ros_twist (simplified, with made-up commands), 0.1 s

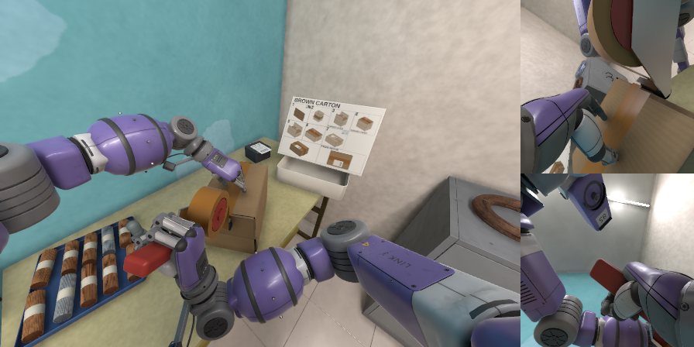R 295 141 358, 41 76 51, 4 -57 82, 0, tips 17 48 119, 25 23 92, 6 36 76, -8 28 71. L 529 -9 207, 27 -21 -94, 58 82 -2, 37, tips 11 -11 124, 13 -83 126, 6 -43 73, -10 -41 64. Base. Camera 101 -16 579, 78 -15 -60, -19 -98 0

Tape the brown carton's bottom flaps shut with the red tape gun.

right_twist: {linear: {x: 0.001, y: 0.000, z: -0.051}, angular: {x: -0.02, y: -0.05, z: 0.03}}
right_gripper: {position: 0.000}
right_thumb: {thumb_x: 0.000, thumb_y: 0.000, thumb_z: 0.000}
right_index: {index_x: 0.000, index_y: 0.000, index_z: 0.000}
right_middle: {middle_x: 0.000, middle_y: 0.000, middle_z: 0.000}
right_ring: {ring_x: 0.000, ring_y: 0.000, ring_z: 0.000}
left_twist: {linear: {x: 0.000, y: 0.000, z: 0.000}, angular: {x: 0.00, y: 0.00, z: 0.00}}
left_gripper: {position: 0.043}
left_thumb: {thumb_x: 0.000, thumb_y: 0.000, thumb_z: 0.000}
left_index: {index_x: 0.000, index_y: 0.000, index_z: 0.000}
left_middle: {middle_x: 0.000, middle_y: 0.000, middle_z: 0.000}
left_ring: {ring_x: 0.000, ring_y: 0.000, ring_z: 0.000}
cmd_vel: {linear: {x: 0.000, y: 0.000}, angular: {z: 0.00}}
